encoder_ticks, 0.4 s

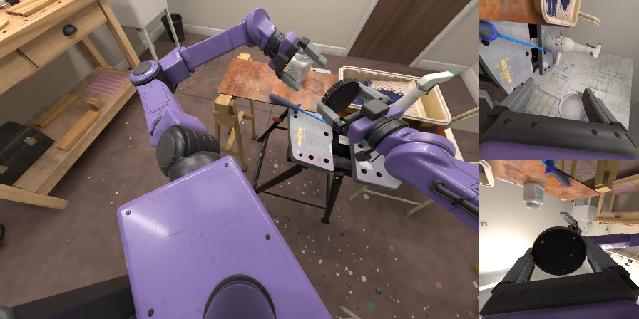R joints 114 15 70 101 -74 7 -15, 465 219 1005, 19 97 -18, -95 13 -29, 91. L joints -50 81 -119 106 121 70 13, 494 358 977, 49 -77 -40, 23 -32 92, 94. Torso joints 601. Camera 81 56 1297, 22 40 -89, 87 -49 0
3350,2220,2846,3197,1203,2129,1880,91,1483,2965,694,3258,3428,2847,2197,94,601

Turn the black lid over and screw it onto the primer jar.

3249,2340,3094,3211,1336,1631,1522,81,1474,2953,760,3287,3123,2797,2238,94,600
